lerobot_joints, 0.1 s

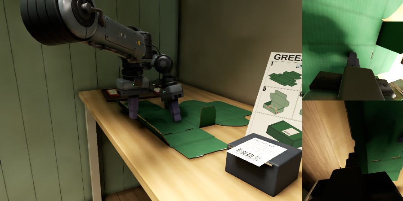R joints -2 11 -41 90 -43 -79 -6, 273 -35 64, -1 0 -100, 100 1 -1, 0. L joints 13 -10 -14 51 -21 -55 33, 454 -22 17, 9 -34 -94, -3 -94 34, 0. Torso joints 631. Base. Camera 11 -723 322, 41 87 -28, 90 -43 0
{"right_j1.pos": -1.6, "right_j2.pos": 10.6, "right_j3.pos": -40.7, "right_j4.pos": 90.2, "right_j5.pos": -43.3, "right_j6.pos": -79.2, "right_j7.pos": -6.4, "right_grip.pos": 0, "left_j1.pos": 13.3, "left_j2.pos": -9.9, "left_j3.pos": -14.1, "left_j4.pos": 51.3, "left_j5.pos": -20.7, "left_j6.pos": -54.5, "left_j7.pos": 32.7, "left_grip.pos": 0, "t1.pos": 631.3, "forward.pos": 0.0, "left.pos": 0.0, "turn_left.pos": 0.0}

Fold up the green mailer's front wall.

{"right_j1.pos": -0.3, "right_j2.pos": 11.2, "right_j3.pos": -37.3, "right_j4.pos": 91.0, "right_j5.pos": -44.9, "right_j6.pos": -77.9, "right_j7.pos": -8.0, "right_grip.pos": 0, "left_j1.pos": 13.2, "left_j2.pos": -9.9, "left_j3.pos": -14.4, "left_j4.pos": 50.4, "left_j5.pos": -20.2, "left_j6.pos": -53.9, "left_j7.pos": 32.5, "left_grip.pos": 0, "t1.pos": 630.9, "forward.pos": -0.2, "left.pos": 0.1, "turn_left.pos": 0.0}
